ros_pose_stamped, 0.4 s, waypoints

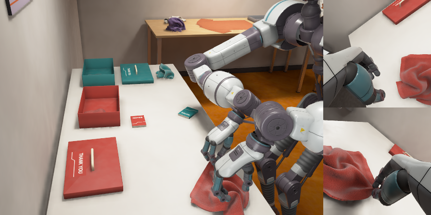R 627 209 63, 6 0 -100, 100 8 6, 0, tips 23 49 152, 30 70 154, 6 68 153. L 715 471 166, -25 3 -97, -96 14 25, 41, tips 22 -27 153, 29 -89 155, 6 -89 154. Base. Camera 1150 1022 789, -30 -83 -47, -94 33 2
right_pose: {position: {x: 0.6268, y: 0.2094, z: 0.0627}, orientation: {x: 0.679, y: 0.734, z: 0.022, w: 0.022}}
right_gripper: {position: 0.0000}
right_thumb: {thumb_x: 0.0230, thumb_y: 0.0494, thumb_z: 0.1516}
right_index: {index_x: 0.0295, index_y: 0.0705, index_z: 0.1542}
right_middle: {middle_x: 0.0058, middle_y: 0.0684, middle_z: 0.1532}
left_pose: {position: {x: 0.7151, y: 0.4706, z: 0.1663}, orientation: {x: 0.649, y: -0.750, z: -0.094, w: 0.083}}
left_gripper: {position: 0.0411}
left_thumb: {thumb_x: 0.0218, thumb_y: -0.0271, thumb_z: 0.1535}
left_index: {index_x: 0.0295, index_y: -0.0885, index_z: 0.1549}
left_middle: {middle_x: 0.0060, middle_y: -0.0886, middle_z: 0.1544}
base: {forward: 0.0000, left: 0.0000, turn_left: 0.000}

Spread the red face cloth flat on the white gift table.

right_pose: {position: {x: 0.6227, y: 0.1666, z: 0.0647}, orientation: {x: 0.667, y: 0.745, z: 0.020, w: 0.024}}
right_thumb: {thumb_x: 0.0232, thumb_y: 0.0600, thumb_z: 0.1475}
right_index: {index_x: 0.0292, index_y: 0.0612, index_z: 0.1509}
right_middle: {middle_x: 0.0061, middle_y: 0.0663, middle_z: 0.1521}
left_pose: {position: {x: 0.7152, y: 0.4705, z: 0.1665}, orientation: {x: 0.649, y: -0.750, z: -0.095, w: 0.083}}
left_gripper: {position: 0.0408}
left_thumb: {thumb_x: 0.0216, thumb_y: -0.0266, thumb_z: 0.1534}
